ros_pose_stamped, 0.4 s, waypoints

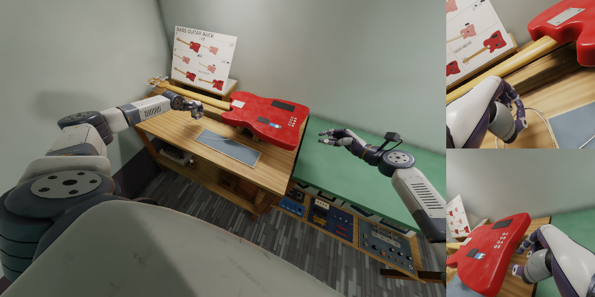R 671 -162 969, -4 91 -41, 100 4 0, 10, tips 15 29 125, 16 65 125, 6 44 74, -10 40 66, -21 39 59. L 648 435 869, 10 -17 -98, -99 -2 -10, 0, tips 17 -39 107, 20 -50 108, 7 -44 67, -10 -41 59, -21 -41 54. Base. Head 26 53. Camera 117 32 1441, 54 26 -80, 44 -90 0
right_pose: {position: {x: 0.6713, y: -0.1619, z: 0.9687}, orientation: {x: -0.581, y: -0.605, z: -0.376, w: 0.394}}
right_gripper: {position: 0.0100}
right_thumb: {thumb_x: 0.0149, thumb_y: 0.0292, thumb_z: 0.1246}
right_index: {index_x: 0.0156, index_y: 0.0646, index_z: 0.1253}
right_middle: {middle_x: 0.0062, middle_y: 0.0439, middle_z: 0.0742}
right_ring: {ring_x: -0.0098, ring_y: 0.0401, ring_z: 0.0658}
right_little: {little_x: -0.0214, little_y: 0.0390, little_z: 0.0593}
left_pose: {position: {x: 0.6476, y: 0.4349, z: 0.8686}, orientation: {x: 0.709, y: -0.698, z: 0.096, w: 0.022}}
left_gripper: {position: 0.0000}
left_thumb: {thumb_x: 0.0173, thumb_y: -0.0392, thumb_z: 0.1068}
left_index: {index_x: 0.0196, index_y: -0.0500, index_z: 0.1077}
left_middle: {middle_x: 0.0067, middle_y: -0.0443, middle_z: 0.0667}
left_ring: {ring_x: -0.0102, ring_y: -0.0414, ring_z: 0.0594}
left_little: {little_x: -0.0213, little_y: -0.0406, little_z: 0.0539}
base: {forward: 0.0000, left: 0.0000, turn_left: 0.000}
head: {pan: 0.453, tilt: 0.925}

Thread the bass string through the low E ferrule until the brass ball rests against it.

right_pose: {position: {x: 0.6708, y: -0.1620, z: 0.9686}, orientation: {x: -0.577, y: -0.609, z: -0.373, w: 0.397}}
right_gripper: {position: 0.0094}
right_thumb: {thumb_x: 0.0148, thumb_y: 0.0293, thumb_z: 0.1247}
right_index: {index_x: 0.0146, index_y: 0.0644, index_z: 0.1260}
right_middle: {middle_x: 0.0061, middle_y: 0.0437, middle_z: 0.0734}
right_ring: {ring_x: -0.0099, ring_y: 0.0402, ring_z: 0.0651}
right_little: {little_x: -0.0208, little_y: 0.0392, little_z: 0.0594}
left_pose: {position: {x: 0.6457, y: 0.4295, z: 0.8706}, orientation: {x: 0.708, y: -0.699, z: 0.097, w: 0.024}}
left_thumb: {thumb_x: 0.0183, thumb_y: -0.0435, thumb_z: 0.1044}
left_index: {index_x: 0.0206, index_y: -0.0466, index_z: 0.1052}
left_middle: {middle_x: 0.0067, middle_y: -0.0444, middle_z: 0.0667}
left_ring: {ring_x: -0.0105, ring_y: -0.0413, ring_z: 0.0596}
left_little: {little_x: -0.0209, little_y: -0.0406, little_z: 0.0538}
base: {forward: 0.0000, left: 0.0005, turn_left: -0.001}
head: {pan: 0.451, tilt: 0.925}
